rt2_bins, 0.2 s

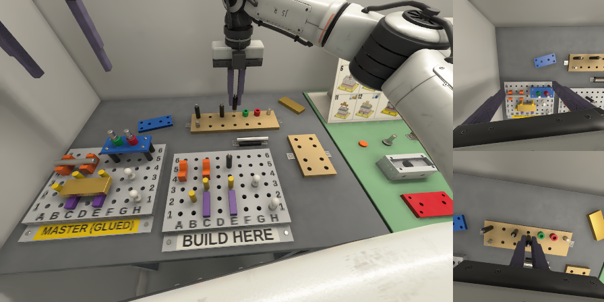R 598 -140 931, 1 0 -100, -14 -99 0, 15. L 571 234 1087, 0 0 -100, 0 -100 0, 128. Base. Head -12 51. Camera 144 -16 1253, 61 -13 -78, -21 -98 0

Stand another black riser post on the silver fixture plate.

0 104 125 149 128 128 128 255 128 128 128 128 128 128 0 128 128 128 128 128
